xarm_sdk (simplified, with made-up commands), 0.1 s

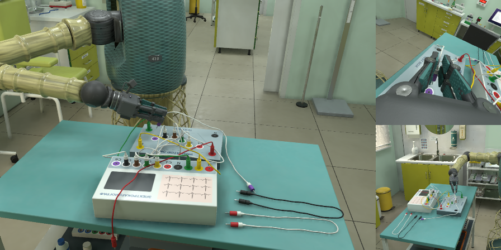R 581 -51 141, 9 92 -38, 100 -10 0, 12. Camera 1601 -225 664, -85 23 -48, 25 97 2
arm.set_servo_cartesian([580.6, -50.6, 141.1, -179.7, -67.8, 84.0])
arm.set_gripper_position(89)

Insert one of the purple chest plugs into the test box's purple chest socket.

arm.set_servo_cartesian([577.9, -53.7, 123.2, -178.9, -68.0, 83.1])
arm.set_gripper_position(0)
